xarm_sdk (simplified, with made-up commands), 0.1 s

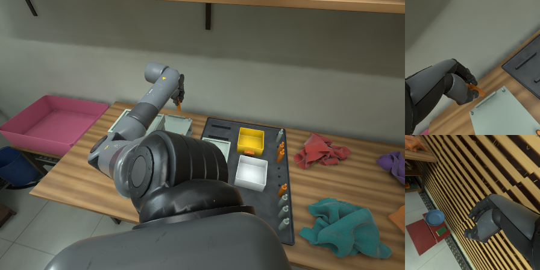R 380 -562 292, 0 3 -100, 100 6 0, 28, tips 17 24 124, 25 69 125, 6 68 125, -13 41 67. L 78 834 176, 0 4 -100, -48 -88 -3, 9, tips 17 -35 123, 25 -61 124, 6 -60 124, -14 -43 57. Base. Head 80 45. Camera 64 80 707, 12 69 -71, 99 -17 0
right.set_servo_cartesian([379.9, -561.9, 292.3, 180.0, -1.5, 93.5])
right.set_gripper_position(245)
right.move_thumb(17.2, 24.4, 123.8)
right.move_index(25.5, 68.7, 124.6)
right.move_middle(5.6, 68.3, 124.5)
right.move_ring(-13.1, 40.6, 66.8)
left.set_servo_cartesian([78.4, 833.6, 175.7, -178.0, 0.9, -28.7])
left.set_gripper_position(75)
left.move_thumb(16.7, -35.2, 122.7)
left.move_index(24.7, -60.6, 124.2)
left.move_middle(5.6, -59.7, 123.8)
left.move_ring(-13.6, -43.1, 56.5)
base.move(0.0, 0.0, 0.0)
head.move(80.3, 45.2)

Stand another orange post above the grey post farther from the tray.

right.set_servo_cartesian([380.0, -562.0, 292.2, 180.0, -1.5, 93.5])
right.set_gripper_position(243)
right.move_thumb(17.3, 23.9, 123.0)
right.move_index(25.2, 68.7, 124.5)
right.move_ring(-13.3, 40.5, 66.1)
left.set_servo_cartesian([30.8, 846.9, 176.6, -178.2, 1.4, -26.2])
left.set_gripper_position(0)
left.move_thumb(19.7, -56.2, 113.7)
left.move_index(23.7, -48.6, 119.2)
left.move_middle(5.6, -48.7, 118.8)
left.move_ring(-13.5, -43.2, 56.5)
